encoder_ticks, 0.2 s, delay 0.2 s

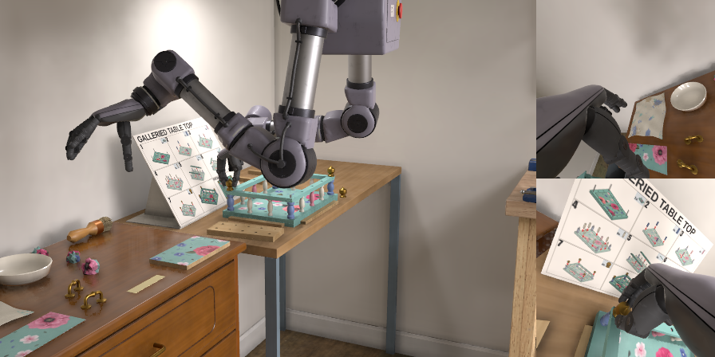R joints -6 15 93 -4 -54 33, 444 -402 110, 0 1 -100, 90 -43 -1, 18, tips 14 29 124, 22 62 126, 5 62 125, -12 42 56, -28 39 51. L joints 0 8 130 155 87 -164, 466 288 316, 12 34 -93, -88 -40 -26, 96, tips 15 12 123, 26 -105 124, 5 -106 125, -16 -106 122, -40 -102 103. Torso joints 667. Base. Camera -279 1528 604, 29 -93 -23, -96 -29 -1
1978,2214,3100,2006,1438,2421,18,14,29,124,22,62,126,5,62,125,-12,42,56,-28,39,51,2049,2139,3527,3810,3036,181,96,15,12,123,26,-105,124,5,-106,125,-16,-106,122,-40,-102,103,667,0,0,2048

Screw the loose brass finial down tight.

2102,2095,2950,1677,1180,2980,3,16,41,121,21,53,123,5,55,123,-12,43,56,-27,40,51,2049,2139,3526,3811,3036,181,96,15,12,123,26,-105,124,5,-106,125,-16,-106,122,-40,-102,103,667,0,0,2048
